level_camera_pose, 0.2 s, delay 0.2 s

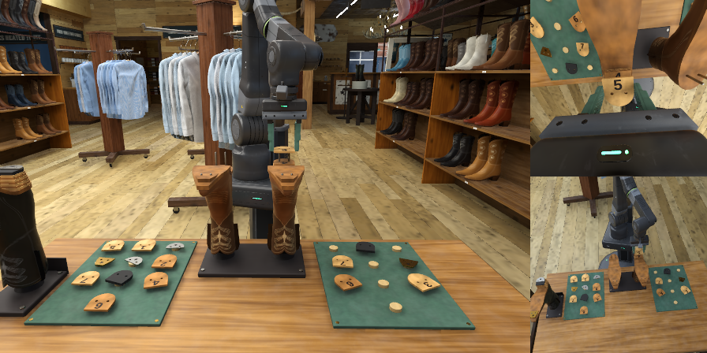R 49 185 912, 1 100 1, -100 1 3, 54. Base. Camera 1209, 0 28 96, 100 1 0
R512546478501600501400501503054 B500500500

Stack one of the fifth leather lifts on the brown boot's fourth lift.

R512549478501600501400501503044
